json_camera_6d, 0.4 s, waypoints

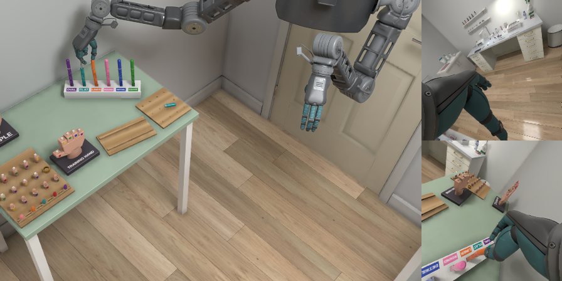R -478 -318 2011, -1 60 80, -74 53 -41, 11, tips 15 29 125, 15 65 125, 6 44 74, -10 40 66. L 304 -86 1635, -7 65 76, 19 -74 65, 96, tips 15 12 123, 21 -106 124, 4 -106 125, -13 -107 122. Base. Camera 2301, 7 -65 -76
{"right": {"position": [-0.478, -0.318, 2.011], "rotation": [0.673, 0.596, -0.438, -0.740, 0.531, -0.414], "gripper": 0.011, "thumb": [0.015, 0.029, 0.125], "index": [0.015, 0.065, 0.125], "middle": [0.006, 0.044, 0.074], "ring": [-0.010, 0.040, 0.066]}, "left": {"position": [0.304, -0.086, 1.635], "rotation": [-0.978, -0.195, 0.069, 0.193, -0.738, 0.646], "gripper": 0.096, "thumb": [0.015, 0.012, 0.123], "index": [0.021, -0.106, 0.124], "middle": [0.004, -0.106, 0.125], "ring": [-0.013, -0.107, 0.122]}, "base": [0.000, 0.000, 0.000]}

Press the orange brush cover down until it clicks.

{"right": {"position": [-0.468, -0.299, 2.022], "rotation": [0.674, 0.588, -0.447, -0.739, 0.531, -0.415], "gripper": 0.011, "thumb": [0.019, 0.027, 0.125], "index": [0.015, 0.065, 0.125], "middle": [0.006, 0.043, 0.074], "ring": [-0.010, 0.041, 0.065]}, "left": {"position": [0.307, -0.085, 1.635], "rotation": [-0.979, -0.193, 0.072, 0.193, -0.738, 0.646], "gripper": 0.096, "thumb": [0.015, 0.012, 0.123], "index": [0.021, -0.106, 0.124], "middle": [0.004, -0.106, 0.125], "ring": [-0.013, -0.107, 0.122]}, "base": [0.000, 0.000, 0.000]}
